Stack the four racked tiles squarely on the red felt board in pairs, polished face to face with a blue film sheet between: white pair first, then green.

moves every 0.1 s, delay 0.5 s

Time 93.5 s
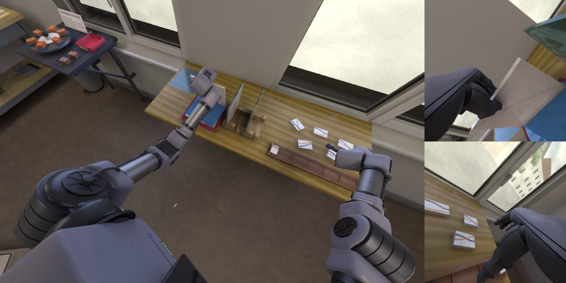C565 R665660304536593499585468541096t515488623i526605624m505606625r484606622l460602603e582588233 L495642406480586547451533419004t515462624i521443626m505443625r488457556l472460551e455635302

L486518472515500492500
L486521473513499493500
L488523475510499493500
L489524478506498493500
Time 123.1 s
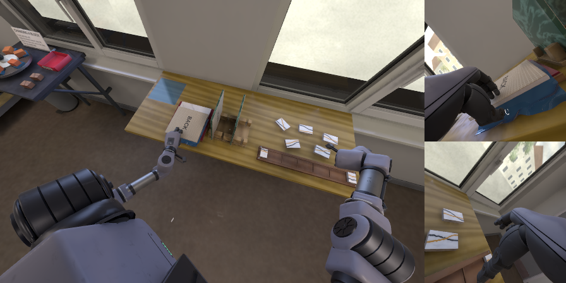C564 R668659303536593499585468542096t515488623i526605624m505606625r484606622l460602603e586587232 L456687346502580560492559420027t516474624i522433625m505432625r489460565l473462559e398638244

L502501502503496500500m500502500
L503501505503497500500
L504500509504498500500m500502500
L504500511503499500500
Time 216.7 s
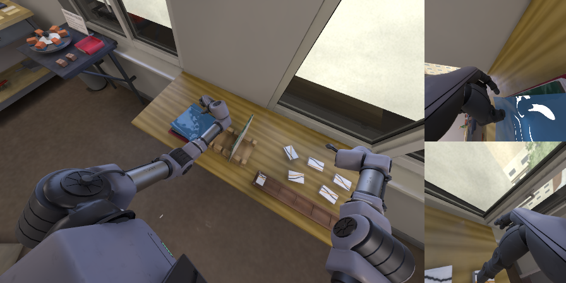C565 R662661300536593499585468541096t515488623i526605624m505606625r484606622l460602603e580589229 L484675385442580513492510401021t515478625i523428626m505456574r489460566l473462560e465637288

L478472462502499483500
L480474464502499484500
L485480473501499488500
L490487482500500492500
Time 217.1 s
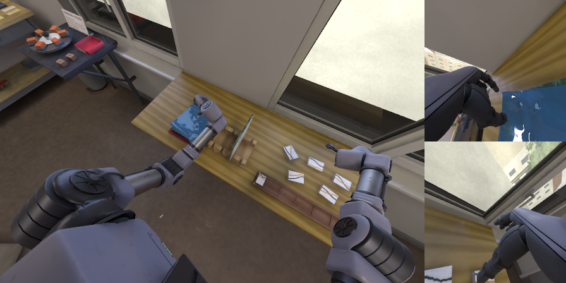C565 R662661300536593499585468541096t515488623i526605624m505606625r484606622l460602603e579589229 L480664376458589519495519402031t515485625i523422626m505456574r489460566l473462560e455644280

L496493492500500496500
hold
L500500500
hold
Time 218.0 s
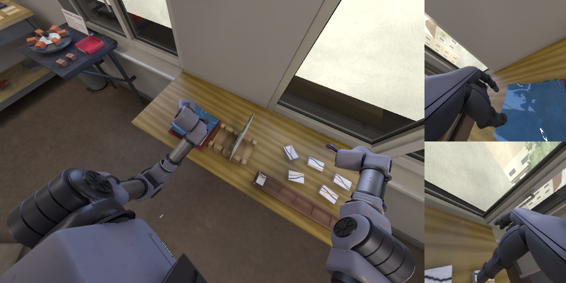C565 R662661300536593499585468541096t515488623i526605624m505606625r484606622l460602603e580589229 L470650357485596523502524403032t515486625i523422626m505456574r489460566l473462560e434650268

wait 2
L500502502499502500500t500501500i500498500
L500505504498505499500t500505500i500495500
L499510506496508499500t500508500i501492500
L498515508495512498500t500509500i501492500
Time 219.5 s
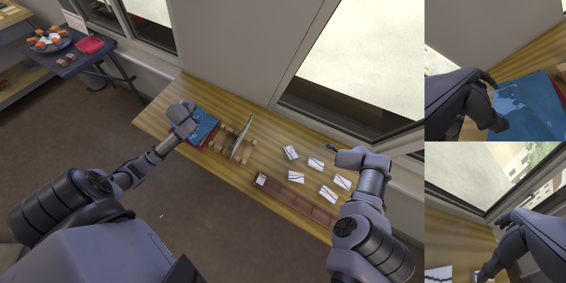C565 R662661300536593499585468541096t515488623i526605624m505606625r484606622l460602603e580589229 L470662363493599513474511404047t515496625i524412626m505456574r489460566l473462560e414644276

L500518502499504499500
L500515500
L500511499
L500507499500499500500
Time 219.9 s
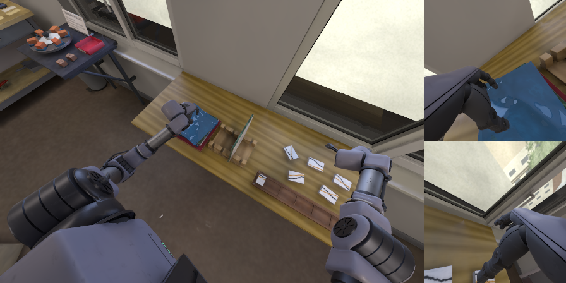C565 R662661300536593499585468541096t515488623i526605624m505606625r484606622l460602603e580589228 L470673365499600503454502411047t515496625i524412626m505456574r489460566l473462560e406639281

L500504499500497500500
L499503497500494500500
L499503495500491500500t501499500
L499503493500489500500
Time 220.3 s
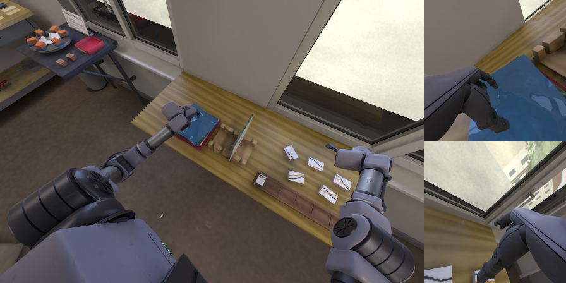C565 R662661300536593499585468541096t515488623i526605624m505606625r484606622l460602603e579589229 L469681366500600500447500415047t515496625i524412626m505456574r489460566l473462560e406639281

L499503493500489500500t502499500
L499502494500491500500
L500500495500494500500
L500496497500496500500t502500500
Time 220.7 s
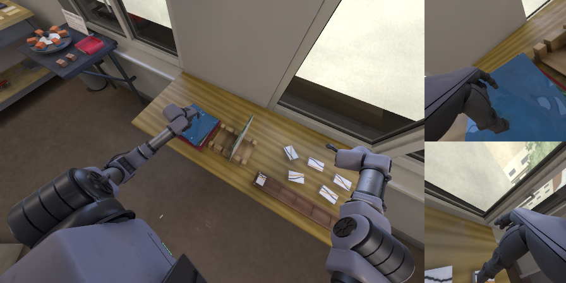C565 R662661300536593499585468541096t515488623i526605624m505606625r484606622l460602603e579589228 L469682366500600500451500413047t514496624i524412626m505456574r489460566l473462560e407640280

L500491498
L499485499t500501500
L497480497t499501500
L494475491
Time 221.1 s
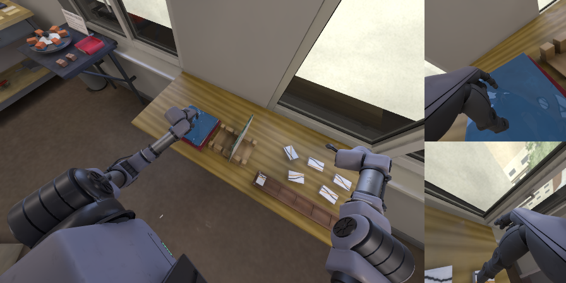C565 R662661300536593499585468541096t515488623i526605624m505606625r484606622l460602603e579589228 L469682364500600500463500407046t514495624i524411625m505456574r489460566l473462560e410642277

L490471485
L487469481
L487471480
L491478484
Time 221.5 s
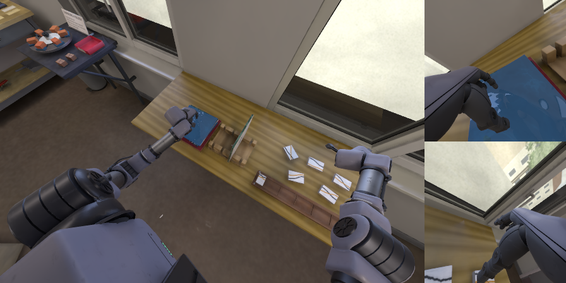C565 R662661300536593499585468541096t515488623i526605624m505606625r484606622l460602603e579589229 L469679363500600500467500406046t516495624i524411626m505456574r489460566l473462560e409642277

L494485489
L497492495
hold
L501500500
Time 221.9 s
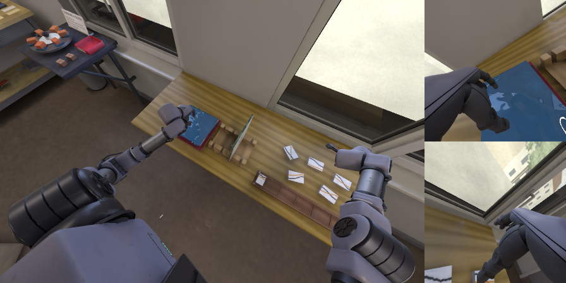C565 R662661300536593499585468541096t515488623i526605624m505606625r484606622l460602603e579589229 L465667357500600501467501406047t515496624i524412626m505456574r489460566l473462560e398636279

hold
hold
hold
Lt500502500i500497500m500500504
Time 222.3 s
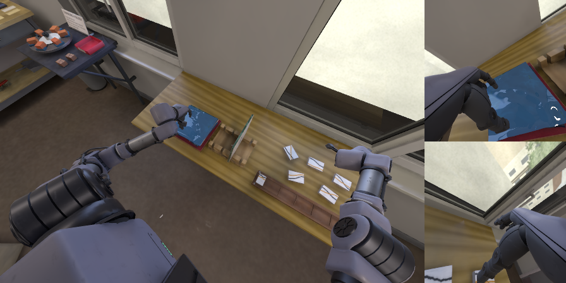C565 R662661300536593499585468541096t515488623i526605624m505606625r484606622l460602603e580589229 L462661352500600500467500406047t515496624i524412626m505456574r489460566l473462560e388628282

Lt500507501i501492501m500495523
Lt500512500i501487500m500472544
Lt500513499i501488499m500448543
Lt500509498i501492498m500446525
Lm500464506
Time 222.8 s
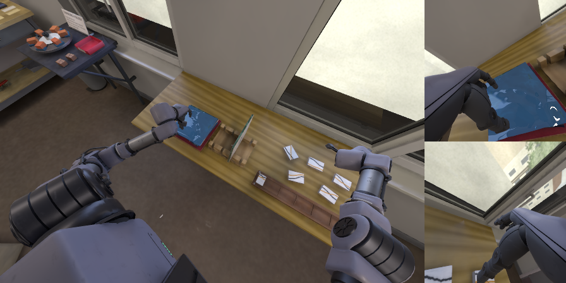C565 R662661300536593499585468541096t515488623i526605624m505606625r484606622l460602603e579589229 L463661352500600500467500406047t515496624i524412626m505456574r489460566l473462560e388628282

hold
Lm500495499
L500499500500501500500t500498501i500502501m500501500
L504497501500503500500t500494501i499505501m500506500
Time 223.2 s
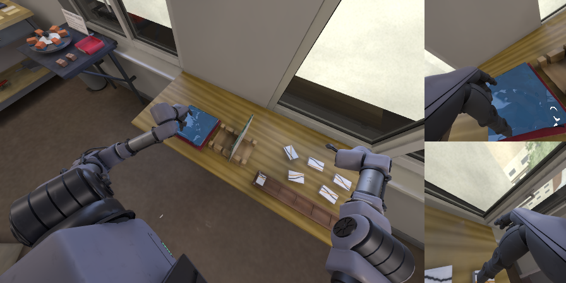C565 R662661300536593499585468541096t515488623i526605624m505606625r484606622l460602603e579589229 L463661352500600500467500406079t515508624i526398625m505430619r489460566l473462560e388628282

L510493503501505501500t500491501i499509501m500509500
L520489504502509501500t500489501i499510500m500511500
L529486505504513502500t500489501i499510500m500511500
L535483508505516502500i499509499m500511500
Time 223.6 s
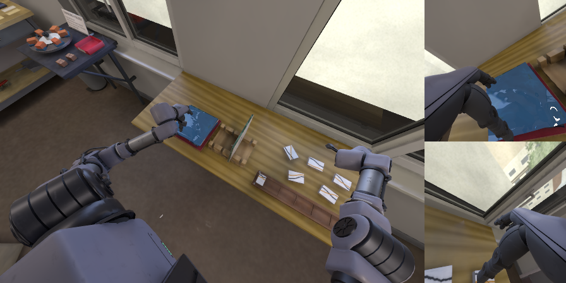C565 R662661300536593499585468541096t515488623i526605624m505606625r484606622l460602603e579589229 L463661352500600500467500406096t515512623i526395625m505395625r489460566l473462560e388628282

L540482509505517502500i499510500m500510500
L542482509505518502500t500499498i499510500m500510500
L543483509505519503500t500495499i499510500m500511500
L541484509505519503500t500492500i499511500m500511500
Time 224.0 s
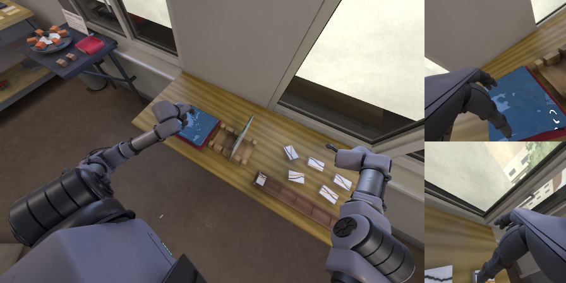C565 R662661300536593499585468541096t515488623i526605624m505606625r484606622l460602603e580589229 L467658353499600502460501409085t515504624i525405626m505404625r489460566l473462560e393631283

L541483509505519502500t500490500i499511500m500511500
L541484509505518502500t500489500i500505500m500505500
L542485509505518502500t500489500i500503500m500503500
L542485509505519502500t500490500
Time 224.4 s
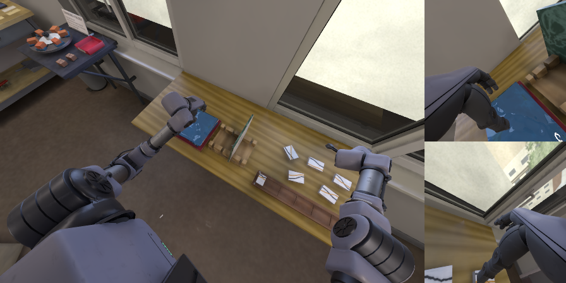C565 R662661300536593499585468541096t515488623i526605624m505606625r484606622l460602603e579589229 L483651357498600509439506421063t515496625i524418626m505417625r489460566l473462560e416641284

L543485510505519502500t500499499i500503499m500503499r500500499l500500499
L542485510505519502500t500499500i500501500m500501500r500499500l500500499
L543486509505519502500t500498500r500500501l500500501
L543487509506519502500t500496500i500501500m500501500r500500499l500500499
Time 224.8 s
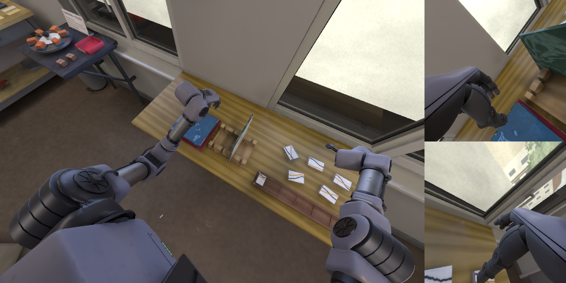C565 R662661300536593499585468541096t515488623i526605624m505606625r484606622l460602603e579589229 L500644361497599517420508441040t515485625i523430626m505430625r489460566l473462560e439642288

L542488509506518502500t500499500i500499500m500499500r500501500l500500501
L542488510505518502500t500499500i500499500
L542488510505518502500i500499500m500499500r500500501l500500501
L542490510505518502500
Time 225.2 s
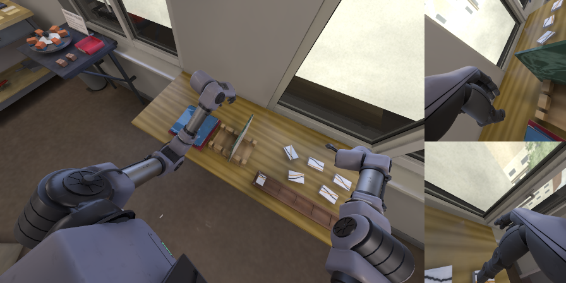C565 R662661300536593499585468541096t515488623i526605624m505606625r484606622l460602603e579589229 L518638366500597524407508465031t515478624i522432625m505432625r489460566l473462559e458637292

L542494509505518502500
L540498509505517502500
L533501508504515501500
L523504505503511501500
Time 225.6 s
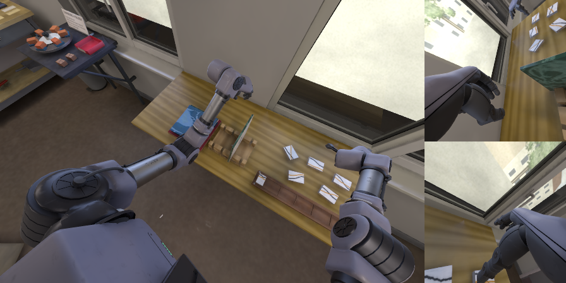C565 R662661300536593499585468541096t515488623i526605624m505606625r484606622l460602603e579589229 L536632370504595530400506492029t515476624i522432625m505431625r489460566l473462560e474627297

L515505504503507501500
L507503502502503500500
hold
hold
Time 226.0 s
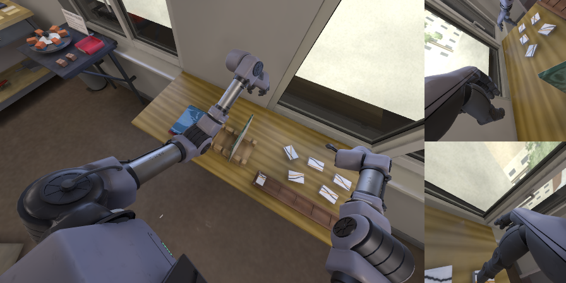C565 R662661300536593499585468541096t515488623i526605624m505606625r484606622l460602603e579589229 L554630374509593535402502519029t515475624i522431625m505431625r489460566l473462560e486613302

hold
B499500500
B494502497
B484507492
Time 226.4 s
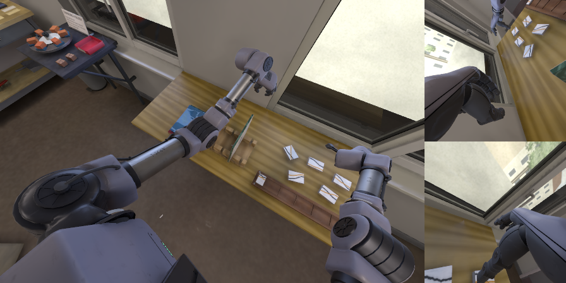C565 R662661300536593499585468541096t515488623i526605624m505606625r484606622l460602603e579589229 L561631376512592537405500530029t515475624i522431625m505431625r489460566l473462560e490606304

B473512485
B462516479
B452520475
B445523471
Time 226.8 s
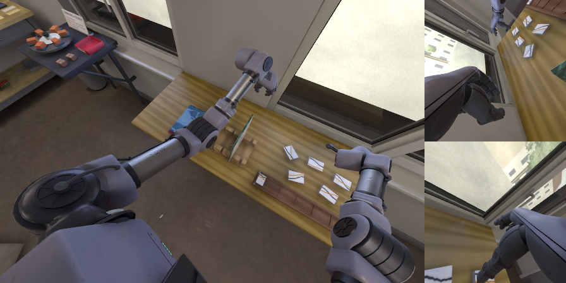C565 R662661300536593499585468541096t515488623i526605624m505606625r484606622l460602603e579589229 L561631376512592538405500530029t515475624i522431625m505431625r489460566l473462560e490606304

B441526469
B438527467
B437528467
B440526468
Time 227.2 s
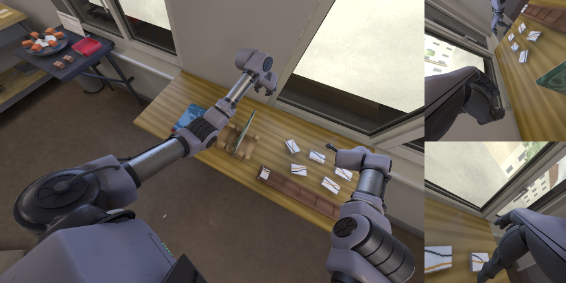C565 R664663299536593498586468540096t515488623i526605624m505606625r484606622l460602603e583591231 L564633376513592537405500531029t515475624i522431625m505431625r489460566l473462560e494609306

B446524471
B451521473
B460517478
B470512484
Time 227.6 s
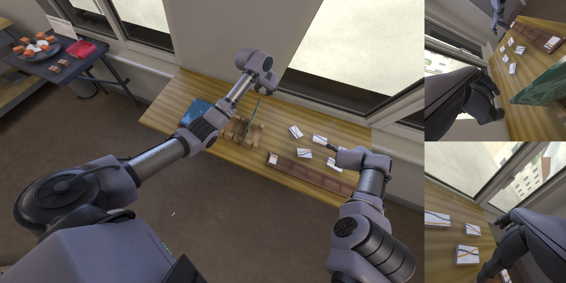C565 R661662298536593499586468540096t515488623i526605624m505606625r484606622l460602603e580590231 L561632376513592537405500531029t515475624i522431625m505431625r489460566l473462560e491607307

B482507491
hold
hold
hold
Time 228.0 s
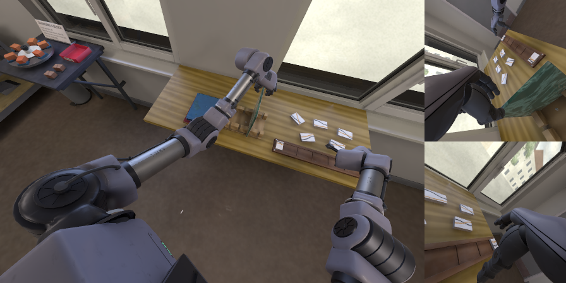C564 R661663305536593499585468541096t515488623i526605624m505606625r484606622l460602603e581591236 L561633381512592537405500530029t515475624i522431625m505431625r489460566l473462560e491608311

hold
hold
hold
L500500500
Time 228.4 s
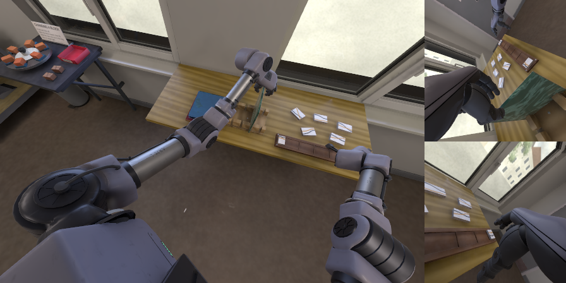C565 R659660306536593499585468541096t515488623i526605624m505606625r484606622l460602603e577588235 L559630382512592537405500530029t515475624i522431625m505431625r489460566l473462560e488605311

hold
hold
hold
L500501500
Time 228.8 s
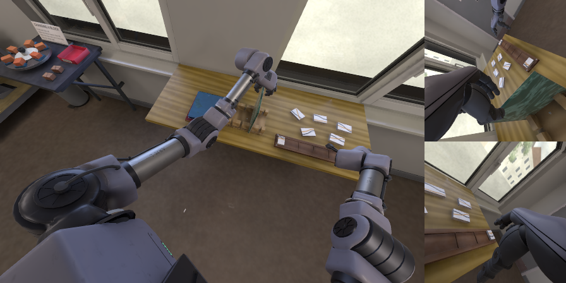C565 R659660306536593499585468541096t515488623i526605624m505606625r484606622l460602603e577588235 L559630382512592537405500530029t515475624i522431625m505431625r489460566l473462560e488605311

L502505501
L503510502
L505517502
L505524503500501500500t500498500i500502500m500502500
L504526502t500495500i500505500m500505500
L502523502t500495500
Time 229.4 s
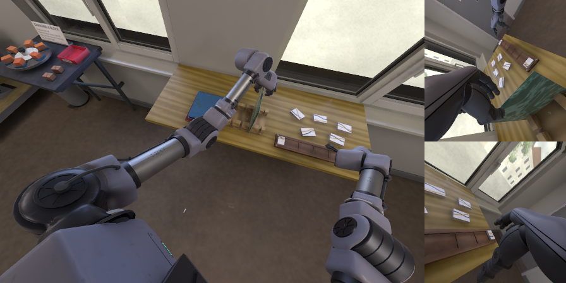C565 R659660306536593499585468541096t515488623i526605624m505606625r484606622l460602603e577588235 L559631382512592537405500530029t515475624i522431625m505431625r489460566l473462560e487605311

L501518500t500495500i500505500m500505500
L501512500t500496500i500505500m500505500
L500505500t500496500i500505500m500505500
L500502500t500496500i500505500m500505500
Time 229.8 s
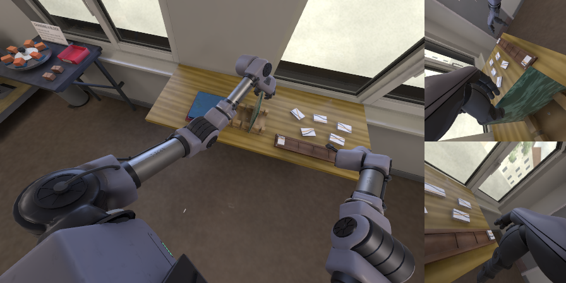C565 R659660306536593499585468541096t515488623i526605624m505606625r484606622l460602603e577588235 L561639383512592537405500531027t515474624i522432625m505432625r489460566l473462560e488605311

Lt500496500i499505500m500505500
L500500500t500495500i499506500m500505500
Lt500499499i500501499m500501499
Lt501484494i499507497m500506496r500500498l500500498
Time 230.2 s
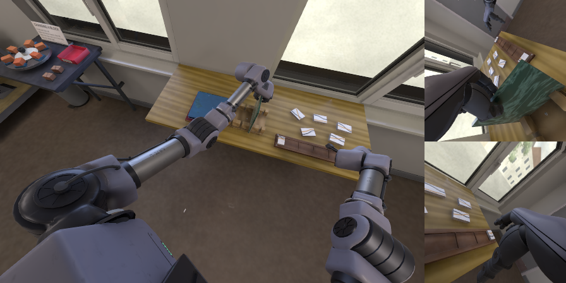C565 R659660306536593499585468541096t515488623i526605624m505606625r484606622l460602603e577588235 L561645384513592537405500531014t515468624i522439625m505439625r489460566l473462560e488605310

Lt503470486i499514493m500513492r500500497
Lt505463480i498519491m500517490r500500497l500500497
Lt506465481r500500497
Lm500517490r500500497l500500498
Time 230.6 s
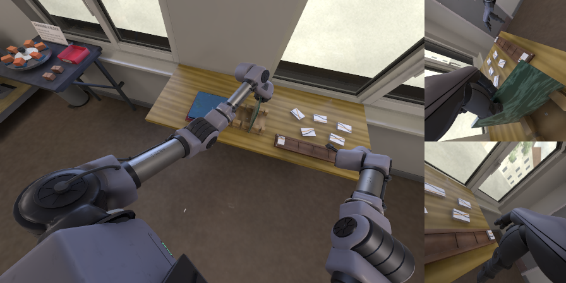C565 R659660306536593499585468541096t515488623i526605624m505606625r484606622l460602603e577588235 L561645384513592537405500531007t515466625i521444626m505443626r489460566l473462560e488605310

Lr500500497l500500498
Lr500500497l500500498
L500498500
Li498519491r500499497l500499498
hold
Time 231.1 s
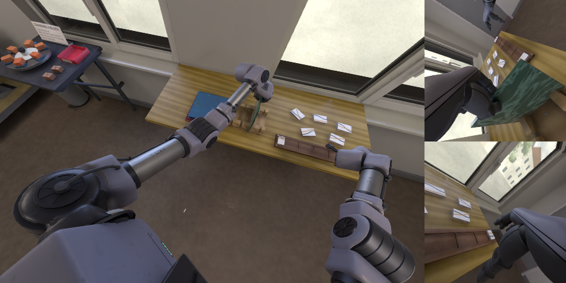C565 R659660306536593499585468541096t515488623i526605624m505606625r484606622l460602603e577588235 L561646384513592537405500531004t514463623i521444625m505444625r489460563l473462557e488605310

hold
L501493500r500499499l500499498
L501488500
L501478501500500500500
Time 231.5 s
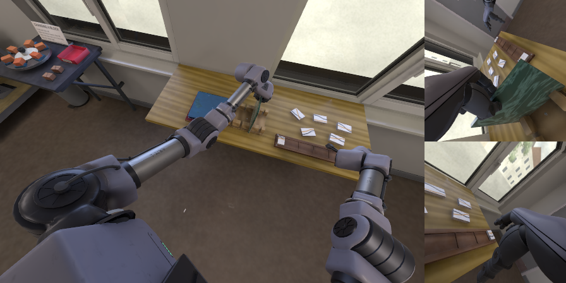C565 R659660306536593499585468541096t515488623i526605624m505606625r484606622l460602603e577588235 L561646384513592537405501531004t515462623i521444625m505444625r489460559l473462555e488605310

L501468502r500499499l500499499
L499458504500497500500
L495459504500494500500
L490464507501490499500
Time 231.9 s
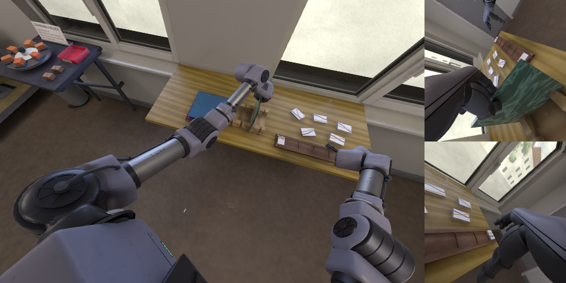C565 R659660306536593499585468541096t515488623i526605624m505606625r484606622l460602603e577588235 L561645383512592537405500531004t515463623i521444625m505444625r488459557l473461553e488605310

L484472511500487500500
L479479515500483500500
L477483518500481500500
L474487518501481500500
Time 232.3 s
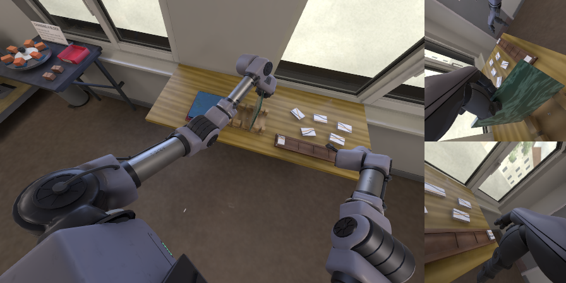C565 R659660306536593499585468541096t515488623i526605624m505606625r484606622l460602603e577588235 L561635384512592537405500530004t515463623i521444625m505444625r488458556l472460551e488603311

L474489518501481500500
L474490518500481500500
L474490519500481500500
L473491520501480500500t504466482i498521490m500517491
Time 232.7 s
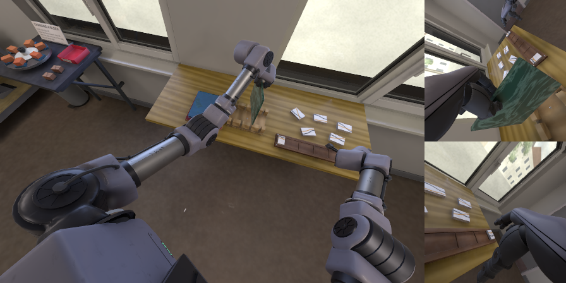C565 R659660306536593499585468541096t515488623i526605624m505606625r484606622l460602603e577588235 L554624388506592538401501513004t516462623i521443625m505444625r488457556l472460551e487604312

L474492519501480500500
L473493519501480500500
L473492520500481500500
L473493520500481500500
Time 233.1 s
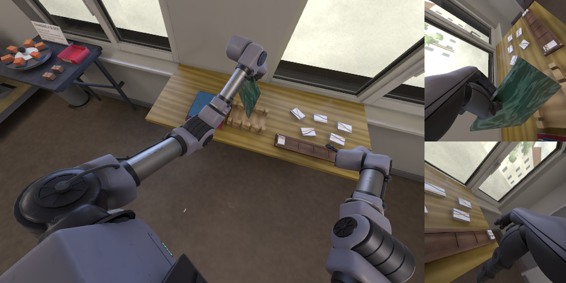C565 R659660306536593499585468541096t515488623i526605624m505606625r484606622l460602603e577588235 L543621395495592538401501485004t516462623i521443625m505444624r488457556l472460551e484607313

L473493520501481500500
L473495519501481500500
L473496519500480500500
L473495520500480500500
